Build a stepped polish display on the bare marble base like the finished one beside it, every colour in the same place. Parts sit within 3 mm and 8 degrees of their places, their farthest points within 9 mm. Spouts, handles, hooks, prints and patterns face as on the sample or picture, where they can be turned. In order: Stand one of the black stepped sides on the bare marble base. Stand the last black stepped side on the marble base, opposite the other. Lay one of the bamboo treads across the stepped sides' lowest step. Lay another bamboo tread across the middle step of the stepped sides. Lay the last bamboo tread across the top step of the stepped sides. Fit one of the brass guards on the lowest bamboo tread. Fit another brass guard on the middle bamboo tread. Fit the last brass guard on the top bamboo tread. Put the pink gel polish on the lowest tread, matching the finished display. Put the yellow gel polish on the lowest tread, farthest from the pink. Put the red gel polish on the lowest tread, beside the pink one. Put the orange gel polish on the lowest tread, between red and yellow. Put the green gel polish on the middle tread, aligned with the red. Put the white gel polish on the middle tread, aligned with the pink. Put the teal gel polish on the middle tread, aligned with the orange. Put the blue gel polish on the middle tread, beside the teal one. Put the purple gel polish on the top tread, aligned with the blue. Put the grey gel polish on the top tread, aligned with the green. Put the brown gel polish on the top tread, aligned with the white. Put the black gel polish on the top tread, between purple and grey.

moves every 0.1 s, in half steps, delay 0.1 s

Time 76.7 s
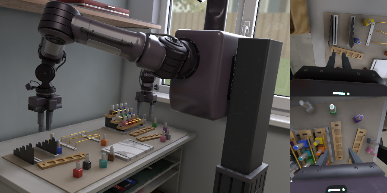C511 R506599614500600500584500445064e572496605 L411589495500600500558500582020e444493434

R504518499e495524504 L446518496e492520536
R504508499e496518501 L466530497e491530529
Re494510500 L483532499
L496526498
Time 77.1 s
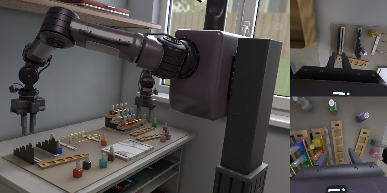C511 R506604614500600500584500445064e572500605 L398593495500600500558500582020e443497441

R502498499 L502516499
L504508499
L503502500
hold
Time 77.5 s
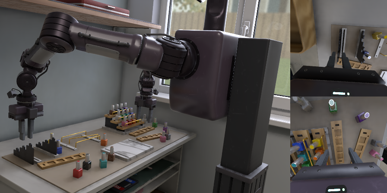C511 R505604614500600500584500445064e572501605 L397598494500600500558500582020e442499442

hold
hold
L503514497
L502530499e495532510
L502546499500498500500
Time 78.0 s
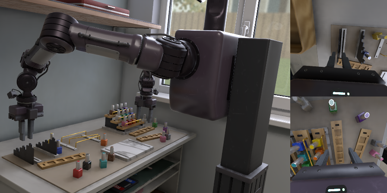C511 R506604614500600500584500445064e572501605 L397599494500600500558500582020e442500442

L502556499
L502552499
L503540500501500502480
L504524499
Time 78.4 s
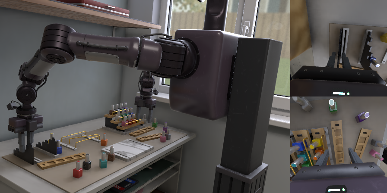C511 R505604614500600500584500445064e572500605 L396610494500600500557500582020e441507444

L503510500
L502504499
hold
hold
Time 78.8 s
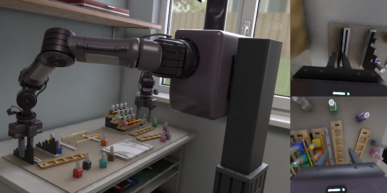C511 R506604614500600500584500445064e572500605 L396614494500600500557500582013e441509445

hold
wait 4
L504496499
hold
L503496500
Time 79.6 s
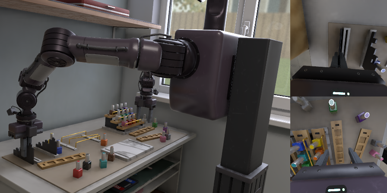C511 R505604614500600500584500445064e572500605 L396614494500600500557500582004e441509445

hold
hold
L503480497
L503458497
L504432499
